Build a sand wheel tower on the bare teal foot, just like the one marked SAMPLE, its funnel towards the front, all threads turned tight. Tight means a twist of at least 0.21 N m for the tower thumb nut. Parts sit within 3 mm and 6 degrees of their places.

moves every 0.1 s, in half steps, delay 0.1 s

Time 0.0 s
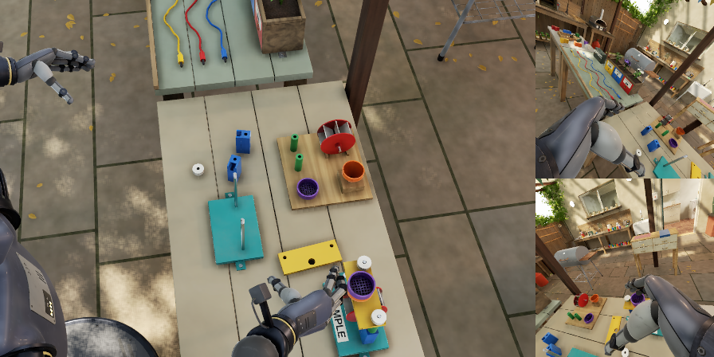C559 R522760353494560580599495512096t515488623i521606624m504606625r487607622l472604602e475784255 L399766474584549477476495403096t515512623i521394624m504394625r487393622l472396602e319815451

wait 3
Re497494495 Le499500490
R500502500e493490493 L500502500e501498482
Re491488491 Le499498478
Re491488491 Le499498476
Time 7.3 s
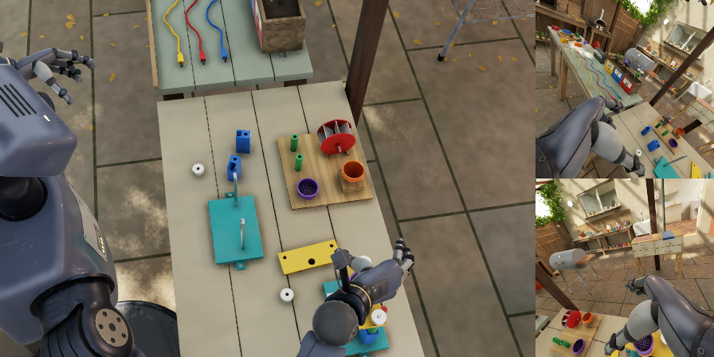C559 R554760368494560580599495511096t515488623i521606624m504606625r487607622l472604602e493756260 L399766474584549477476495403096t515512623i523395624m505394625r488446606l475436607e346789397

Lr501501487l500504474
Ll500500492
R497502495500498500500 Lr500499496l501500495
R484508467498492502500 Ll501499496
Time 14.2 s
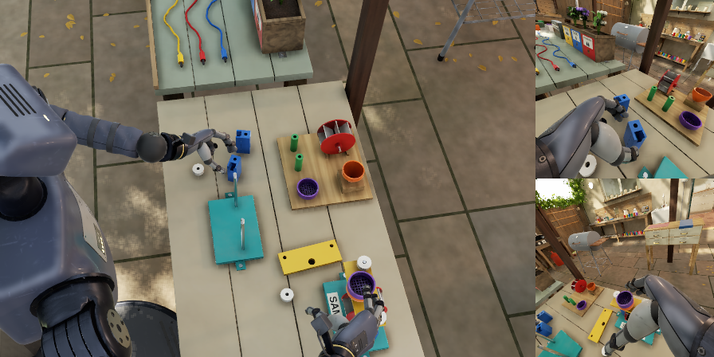C559 R540774347475564572595500533096t515488623i521606624m504606625r487607622l472604602e480737241 L481833464566572478470499405056t515488624i524418625m506418625r490460567l478461560e362783462

L517518494
hold
hold
Lt500496500i500504500m500504500
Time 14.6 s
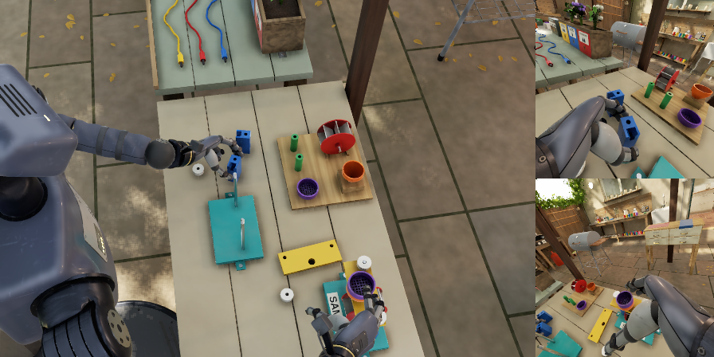C559 R540774347475564572595500533096t515488623i521606624m504606625r487607622l472604602e480737241 L484836463566572479470500405056t515488624i524418625m506418625r490460567l478461560e367787459

Lt500495500i500505500m500505500
Lt500495500i500505500m500505500
Lt500496500i500505500m500505500
Lt500496500i500505500m500505500
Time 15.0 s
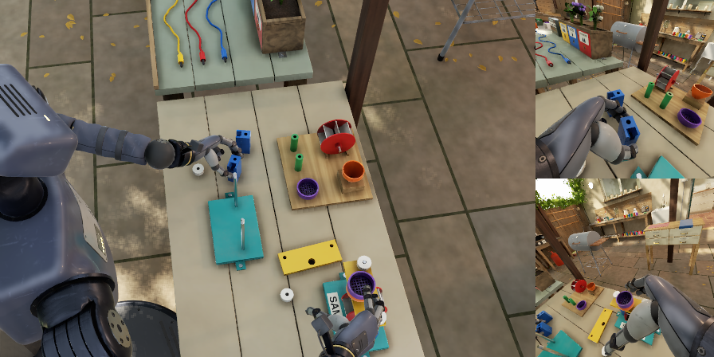C559 R540774347475564572595500533096t515488623i521606624m504606625r487607622l472604602e480737241 L484836463566572479470500405046t515484624i524423625m506423625r490460567l478461560e366787459

Lt500496500i500505500m500505500
Lt500496500i500505500m500505500
Lt500496500i500505500m500505500
Lt499500500i500505500m500505500
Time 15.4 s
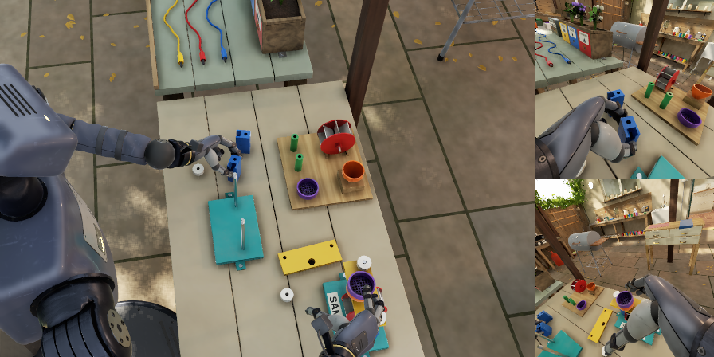C559 R540774347475564572595500533096t515488623i521606624m504606625r487607622l472604602e480737241 L484836463566572479470500405036t515480625i524429625m506429625r490460567l478461560e366787459

Lt500495499i500502499m500501499r500500499l501500499
Lt501486497i499504499m500504498r500500497l501500497
Lt502478495i499507498m500507497
Li499509498m500508497r500500497l501500497
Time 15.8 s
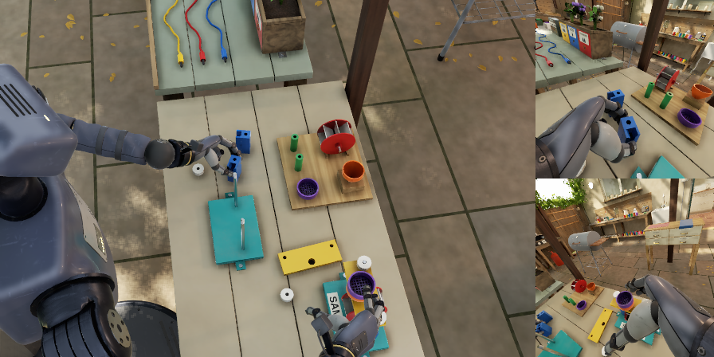C559 R540774347475564572595500533096t515488623i521606624m504606625r487607622l472604602e480737241 L484836463566572479470500405034t515478624i524430625m506430625r490460565l479461558e366787459

Lt501480495i499511498m500510497r500500497l501500497
Lr500500497
Lr500500497l500500498
Lt502480495r500500497l500500498
L500496500
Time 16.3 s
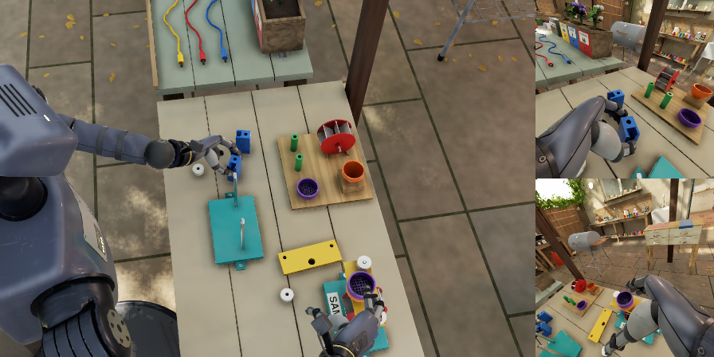C559 R540774347475564572595500533096t515488623i521606624m504606625r487607622l472604602e480737241 L484836463566572479470500405033t515478624i524430626m507430625r490460561l479461555e366787459

L500476500r500499497l500499498
L500452500502496500500e499488518
L503428496502490500500e504490517
L505410491500486500500r499499499l500499499e513498508
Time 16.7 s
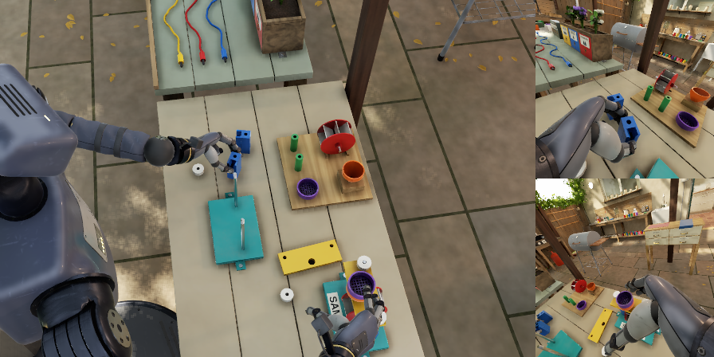C559 R540774347475564572595500533096t515488623i521606624m504606625r487607622l472604602e480737241 L484831463566572480471500404033t515478624i524430626m507430625r490459557l479460552e366786461

L508400485500482500500e522508499
L509398479500480500500e538520491
L510398469500478500500t503480495r500498499l500499499e553530481
L510402461500478500500e571538470
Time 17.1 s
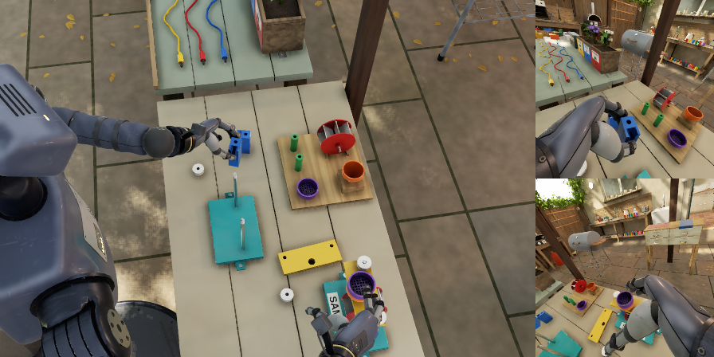C559 R540774347475564572595500533096t515488623i521606624m504606625r487607622l472604602e480737241 L486811460568572489483500401033t515478624i524430626m507430625r490459557l478459551e371787461

L510406447500478500500e589544456
L509416435500476500500e605544444
L505436422500474500500e605540426
L500462417500476500500e583540397
